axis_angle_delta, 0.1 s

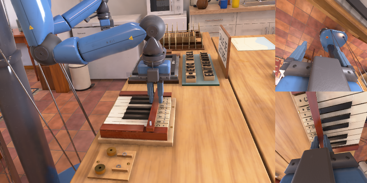R 414 -294 945, 0 1 -100, -94 35 0, 19. L 300 300 1010, 0 0 -100, 0 -100 0, 94. Base. Camera 267 -950 1294, 12 89 -43, 98 -17 -9

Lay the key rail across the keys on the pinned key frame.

right position: 0.0 0.0 -0.5; gripper: 1.3
left position: 0.0 0.0 0.0
base: 0.0 0.0 0.0
